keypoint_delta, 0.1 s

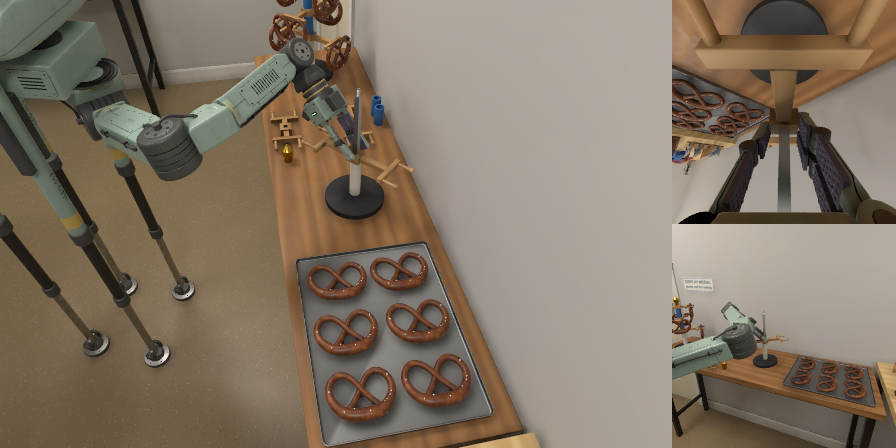R 41 706 875, 55 72 -42, 61 0 80, 33. Base. Camera 871, 0 74 67, 100 0 0

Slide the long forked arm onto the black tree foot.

R500505500505500507495500493 B500500500
